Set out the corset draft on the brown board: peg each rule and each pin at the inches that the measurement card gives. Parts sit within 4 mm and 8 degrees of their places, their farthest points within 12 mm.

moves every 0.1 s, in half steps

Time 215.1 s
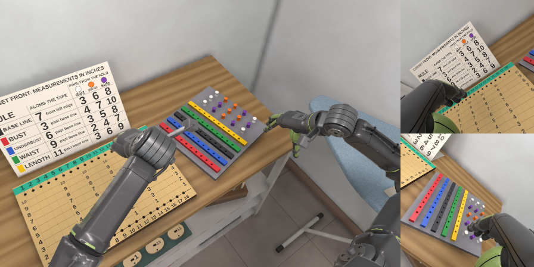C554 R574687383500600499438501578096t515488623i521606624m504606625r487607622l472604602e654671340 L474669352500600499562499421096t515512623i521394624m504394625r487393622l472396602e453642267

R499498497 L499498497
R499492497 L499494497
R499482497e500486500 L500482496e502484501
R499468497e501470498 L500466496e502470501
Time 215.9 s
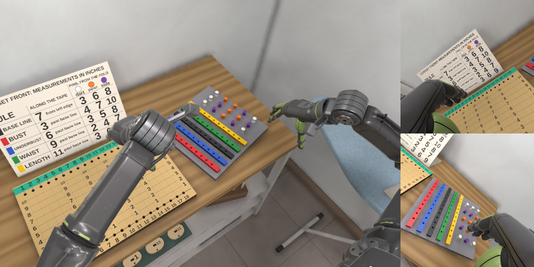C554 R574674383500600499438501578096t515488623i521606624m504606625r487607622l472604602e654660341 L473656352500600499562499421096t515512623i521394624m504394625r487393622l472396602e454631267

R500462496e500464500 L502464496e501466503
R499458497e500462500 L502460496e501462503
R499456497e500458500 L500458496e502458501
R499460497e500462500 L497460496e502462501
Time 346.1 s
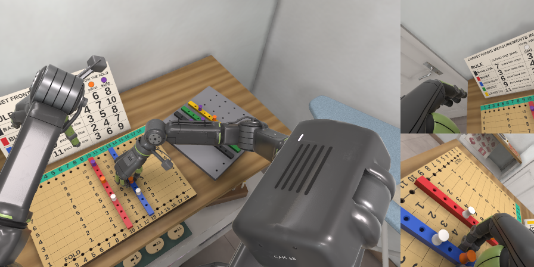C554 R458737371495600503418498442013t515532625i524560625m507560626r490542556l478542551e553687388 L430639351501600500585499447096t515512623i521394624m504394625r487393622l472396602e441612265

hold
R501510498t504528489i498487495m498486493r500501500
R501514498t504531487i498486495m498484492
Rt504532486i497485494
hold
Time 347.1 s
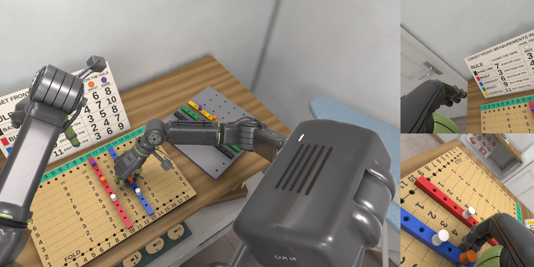C554 R458737371495600503419498442015t515531625i524561626m505561626r490543556l478542551e553687388 L430640351501600500585499447096t515512623i521394624m504394625r487393622l472396602e441612265

R503484499t500494500i500506500m500507499r500499502l500499501
R503466499t500494500i500506500r500500504l501498505
R504448500500500500500t500497500i500503500m501503500r500499504l500499503
R511444505t500500499m501500500r500497504l501498505
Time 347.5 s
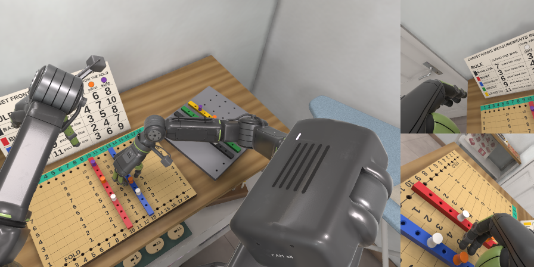C554 R458731372496600503418498442027t515525625i524567625m505568625r490542560l478540555e553686390 L430639351501600500585499447096t515512623i521394624m504394625r487393622l472396602e441612265

R534458527498496499500t500501500r500498504l501499504
R560476551498494499500t500501500r500498504
R576490563499492497500r500500502
R578496564499492497500r500500502l500500501
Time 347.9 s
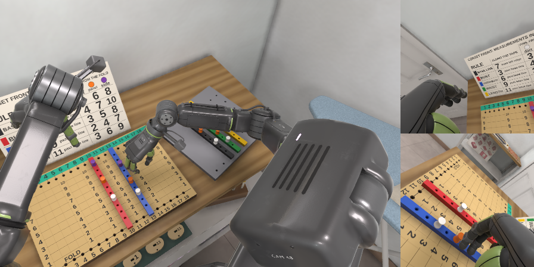C554 R469726381496600503421499439025t515527624i524567625m506567625r490540564l479539558e563681395 L430639351501600500585499447096t515512623i521394624m504394625r487393622l472396602e441612265

R577498566499492497500l500500501
R578498564499492497500
R576496563499492497500r500500501
R576496563499492497500
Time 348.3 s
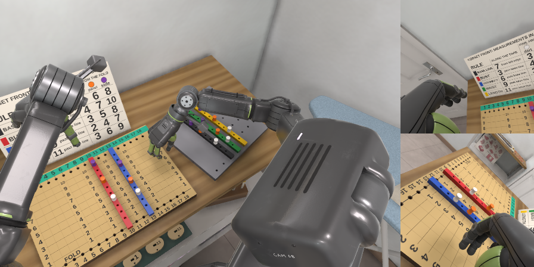C554 R486725396498600501425499434025t515527624i524567625m506567625r490540565l478539559e577675399 L430639351501600500585499447096t515512623i521394624m504394625r487393622l472396602e441612265

R576498563501494498500
R576498563499494497500
R576498563499492497500
R576498563499492497500
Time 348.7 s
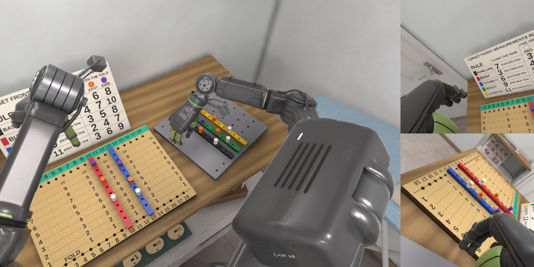C554 R503725410498600501428499430025t515527624i524567625m506567625r490540566l479539559e587669400 L430639351501600500585499447096t515512623i521394624m504394625r487393622l472396602e441612265

R577498566499492497500
R572498562499492497500e518476504
R554508544
R533516525501498498500
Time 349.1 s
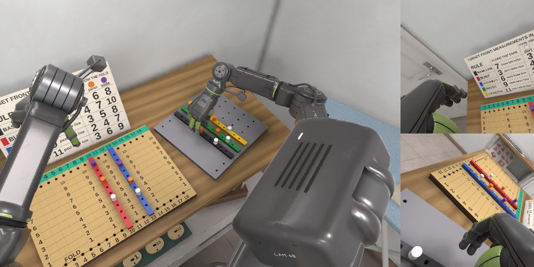C554 R517726424499600500432499427025t515527624i524567625m506567625r490540566l479539559e591665401 L430639351501600500585499447096t515512623i521394624m504394625r487393622l472396602e440612265

R515512510501498498500
hold
hold
R500498496
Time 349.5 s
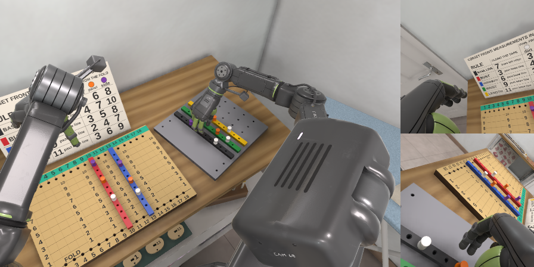C554 R519728425500600500432500426025t515527624i524567625m506567625r490540566l479539559e591665401 L430639351501600500585499447096t515512623i521394624m504394625r487393622l472396602e440612264

R500502496
R500520496
R499538497
R499540497
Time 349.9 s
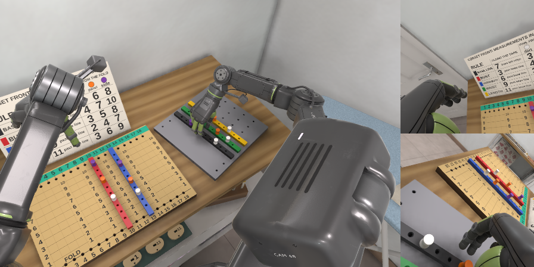C554 R519733425500600500432500426025t515527624i524567625m506567625r490540566l479539559e589667400 L430639351501600500585499447096t515512623i521394624m504394625r487393622l472396602e440612265

R501530498
R502520496
R502514496
hold
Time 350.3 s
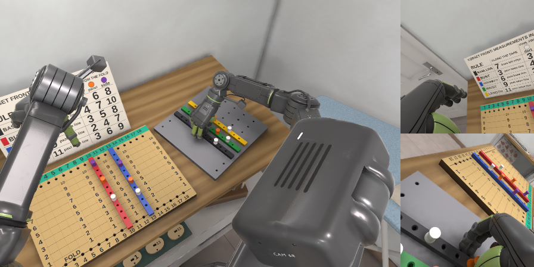C554 R519739425500600500432500426025t515527624i524567625m506567625r490540566l479539559e588670399 L430639351501600500585499447096t515512623i521394624m504394625r487393622l472396602e440612265

hold
hold
R501496498t500505500i500495500m500495500
hold
R501494498t500505500i500495500m500495500
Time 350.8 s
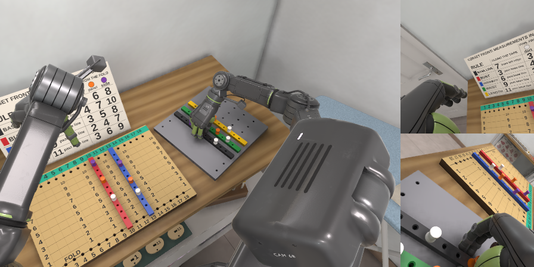C554 R519739425500600500432500426019t515530624i524563626m506563625r490540566l479539559e588670399 L430639351501600500585499447096t515512623i521394624m504394625r487393622l472396602e440612265

Rt500505500i500495500m500495500
Rt500500499i500495500m500494500
Rt500503499i500498499m500498499
R502490496t501511497i499496498m500496497r500501498l500500499
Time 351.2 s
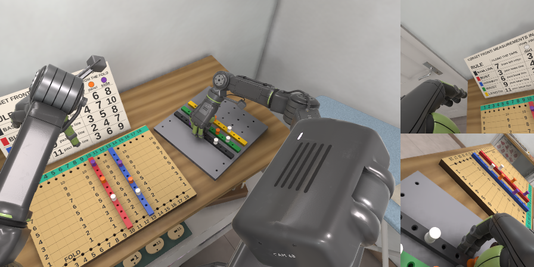C554 R519738425500600500432500426015t515530624i524560626m506560626r490540566l479539559e588670399 L430639351501600500585499447096t515512623i521394624m504394625r487393622l472396602e440612265

R502480496t502519494i499493497m500494496r500500497l501500497
R501464498t502520493i498492497m500492496
R501456498i498491497m500491496r500500497
R501466498t502517494r500500497l501500498
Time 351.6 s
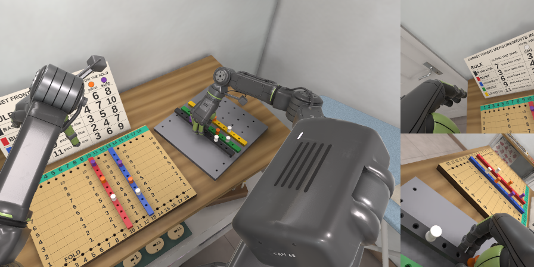C554 R519732425500600500432500426013t515533624i523561625m507561625r490540563l479539557e590667400 L430639351501600500585499447096t515512623i521394624m504394625r487393622l472396602e440612265

R500486496i499490497l501500498
Rr500500497l500500498
Rm499491496l500500498
R501492498
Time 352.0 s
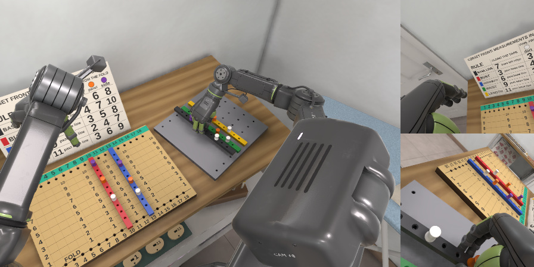C554 R519731425500600500432500426013t515533624i524561625m507561625r490540559l479539554e590667400 L430639351501600500585499447096t515512623i521394624m504394625r487393622l472396602e440612265

R501470498r500501498l500501498
R495448493
R469452472502502501500
R442466450500504500500r500501499l500501499
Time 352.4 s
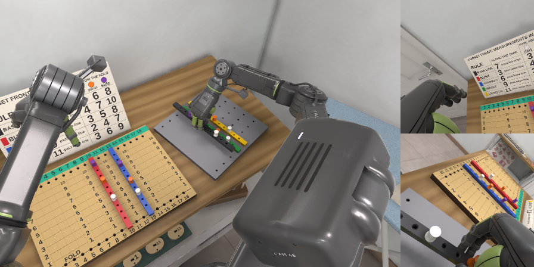C554 R516723423500600501432500427013t515533624i524561625m507561625r490541558l479540552e591664401 L430639351501600500585499447096t515512623i521394624m504394625r487393622l472396602e440612265

R426482438500504500500e468514502
R420492435500504500500
R419498432500506500500r499501499l500501499
R421498433499506502500
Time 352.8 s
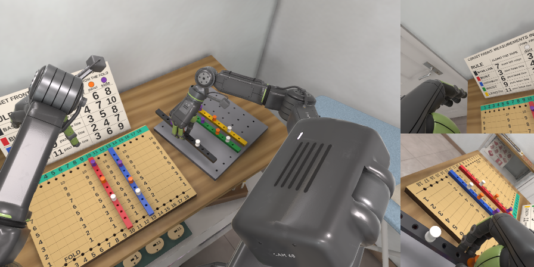C554 R499722410501600500429501429013t515533624i524561625m507561625r490541557l478541552e583669401 L430639351501600500585499447096t515512623i521394624m504394625r487393622l472396602e440612264

R421496433499504502500
R420496435502504501500
R419496434502506501500
R421498433499506502500
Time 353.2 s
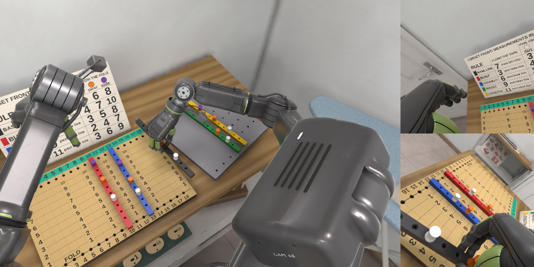C554 R482722396501600501427501432013t515533624i524561625m507561625r490542556l478542551e570675399 L430639351501600500585499447096t515512623i521394624m504394625r487393622l472396602e440612265

R421498433499506502500
R420496435
R420496435500504500500
R421498433500506500500
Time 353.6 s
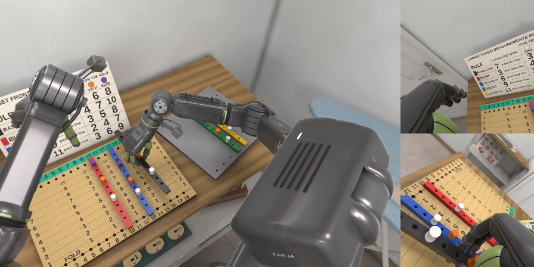C554 R464722382501600500424500434013t515533624i524561625m507561625r490542556l478542551e554679395 L430639351501600500585499447096t515512623i521394624m504394625r487393622l472396602e441612265

R421498433502506501500
R421496433501504503500
R420496435499504502500
R420496435500506500500
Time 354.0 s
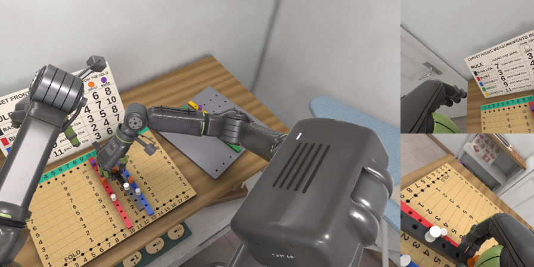C554 R446722368500600500422500437013t515533624i524561625m507561625r490542556l478542551e538681387 L430639351501600500585499447096t515512623i521394624m504394625r487393622l472396602e441612265

R421496433502506501500
R425500435501504503500
R434516444501504503500
R447534454502504501500
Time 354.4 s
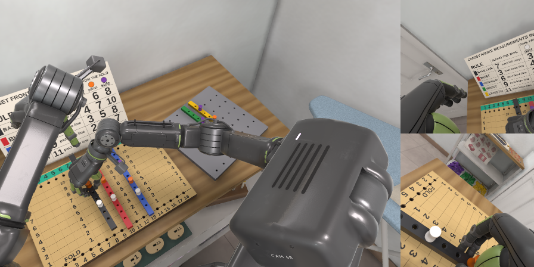C554 R429723354500600500420500440013t515533624i524561625m507561625r490542556l478542551e522679376 L430639351501600500585499447096t515512623i521394624m504394625r487393622l472396602e441612265

R471546473
R493544492
R504528502499500502500
hold
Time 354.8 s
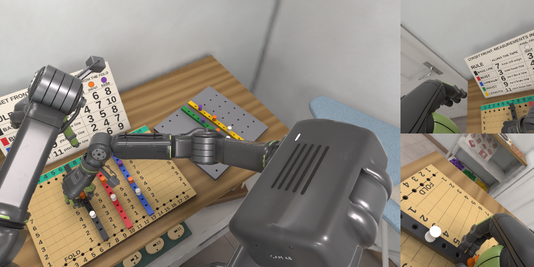C554 R425732351500600501419501441013t515533624i524561625m507561625r490542556l478542551e518680371 L430639351501600500585499447096t515512623i521394624m504394625r487393622l472396602e441612265

hold
hold
hold
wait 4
R503504499500502500500
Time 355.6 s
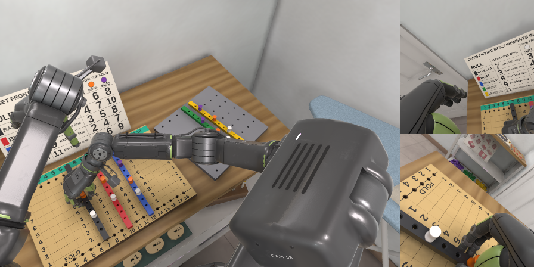C554 R425732351500600500419500441013t515533624i524561625m507561625r490542556l478542551e518681371 L430639351501600500585499447096t515512623i521394624m504394625r487393622l472396602e441612265

R504512502498504499500
R503514499
R501512498499500502500
R503516499
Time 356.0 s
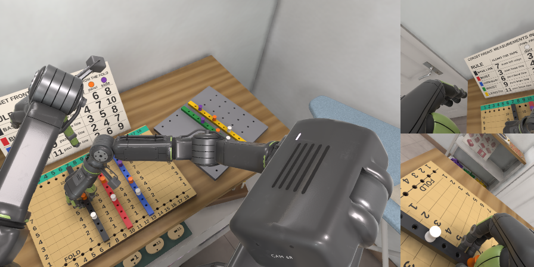C554 R425736352500600499418500442013t515533624i524561625m507561625r490542556l478542551e519682370 L430639351501600500585499447096t515512623i521394624m504394625r487393622l472396602e441612265

R503518499
R503512499
hold
hold
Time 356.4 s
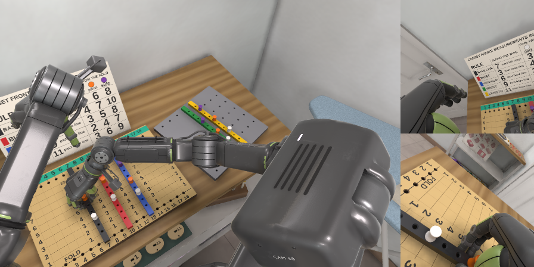C554 R425737351499600499418499442013t515533624i524560625m507561625r490542556l478542551e518682369 L430639351501600500585499447096t515512623i521394624m504394625r487393622l472396602e441612265

R504510500503500499500t503525491i497487495m499487495r500501500
R504512500t503528488i497485494m499486493
R504510500502500501500t504529488e499500502
Re498498504
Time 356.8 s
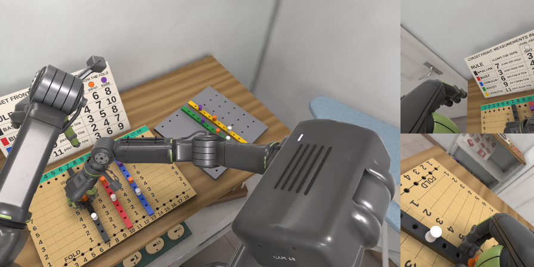C554 R425738351499600500418499442012t515533624i523560625m507560625r490543556l478542551e518682369 L430639351501600500585499447096t515512623i521394624m504394625r487393622l472396602e441612265

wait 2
R504508502t503522492i498489496m499490496
R504506502t501508498i499496499m500496499
R504502500t500499500i500501500m500501500
R504496500t500497500i500503500m500503500
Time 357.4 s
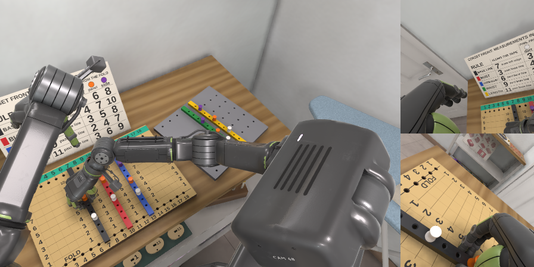C554 R425737351499600500418499442014t516532624i523561625m507561625r490543556l478542551e519682370 L430639351501600500585499447096t515512623i521394624m504394625r487393622l472396602e441612265

R504484500t500495500i500505500m500505500
R504466500
R504448502m500503500r500499501l500499501
R511442505r500499504l500500503
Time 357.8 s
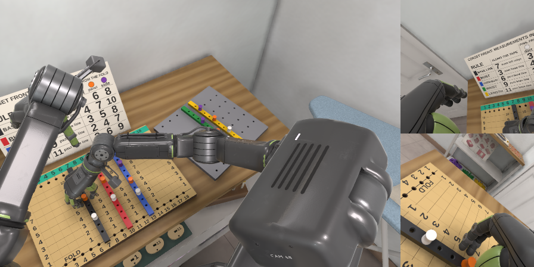C554 R426731352499600500418500442023t515527624i523565625m507566625r490542556l478542551e519680372 L430639351501600500585499447096t515512623i521394624m504394625r487393622l472396602e441612265

R539456525500498500500i500501500l500499504
R567478550500496500500r500499507l501498506
R582492564500494500500
R584496565r500499505l501500502
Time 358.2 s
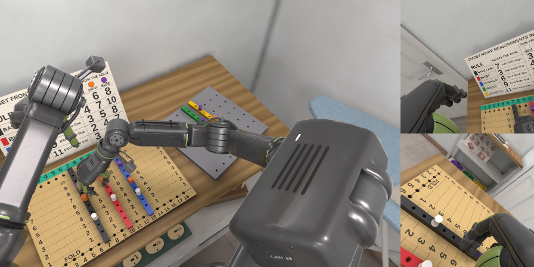C554 R437725361499600501420499440024t515527624i523566625m507566625r490541563l478540557e531681382 L430639351501600500585499447096t515512623i521394624m504394625r487393622l472396602e441612265

R585498563499496497500m499501500r500500502l500500502
R584498560499494497500r500500502
R583498562501494498500
R583498562500494500500
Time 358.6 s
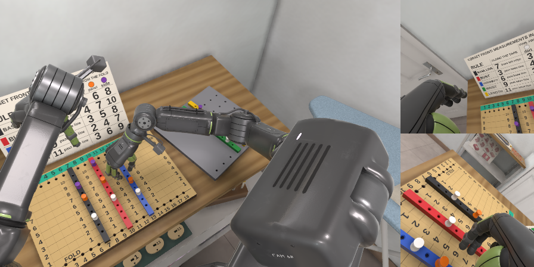C554 R456725375499600501422500437025t515527624i523566625m506567625r490541566l478540559e548682391 L430639351501600500585499447096t515512623i521394624m504394625r487393622l472396602e441612265

R583498562l501499501
R583498562499496497500
R581498561501494498500l501500500
R582498560500494500500e565474522
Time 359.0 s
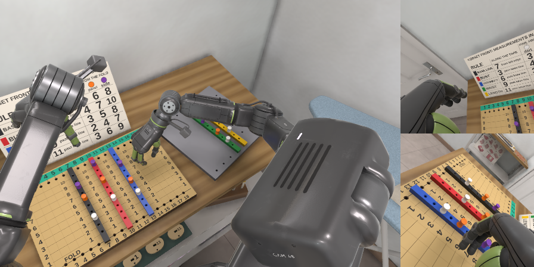C554 R474725389499600500425500434025t515527624i523566625m506567625r490541566l479539560e564679397 L430639351501600500585499447096t515512623i521394624m504394625r487393622l472396602e441612265

R584498560500496500500
R583498562501496498500
R581498561501494498500
R581498561501494498500
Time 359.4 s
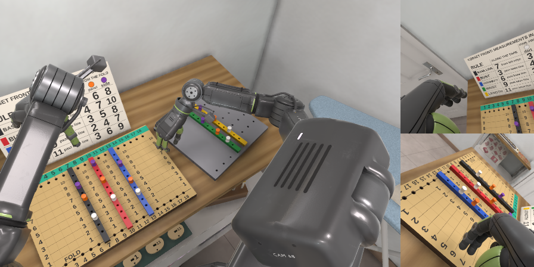C554 R492725403499600501427500432025t515527624i523566625m506567625r490541566l479539559e579672400 L430639351501600500585499447096t515512623i521394624m504394625r487393622l472396602e441612265

R582498560498496499500
R583496562498496499500
R583498562501494498500
R582498560501494498500
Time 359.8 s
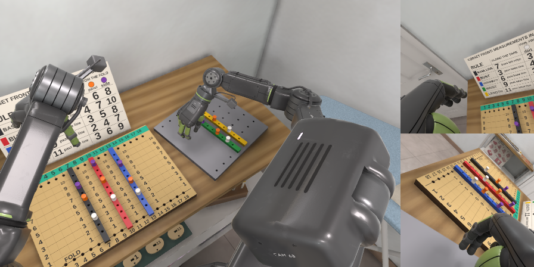C554 R510726417500600500430500429025t515527624i523566625m506567625r490541566l479539559e589666401 L430639351501600500585499447096t515512623i521394624m504394625r487393622l472396602e440612265

R582498560501496498500
R579498558500496500500
R560510542500496500500
R537518524
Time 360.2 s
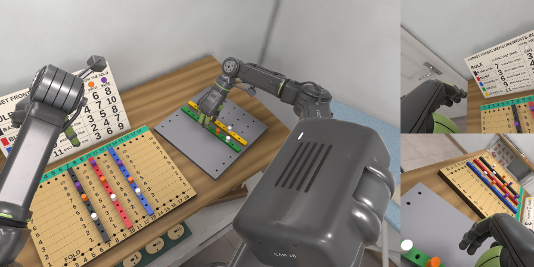C554 R526727430499600500432499427025t515527624i523566625m506567625r490541566l479539559e594663401 L430639351501600500585499447096t515512623i521394624m504394625r487393622l472396602e440612265

R516514508501498498500
hold
hold
hold
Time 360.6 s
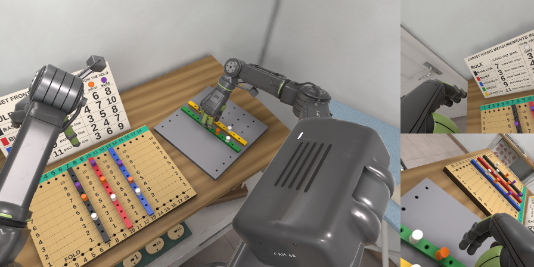C554 R528729431500600500433500426025t515527624i523566625m506567625r490541566l479539559e593663401 L430639351501600500585499447096t515512623i521394624m504394625r487393622l472396602e440612264

hold
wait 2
R500496496
hold
hold
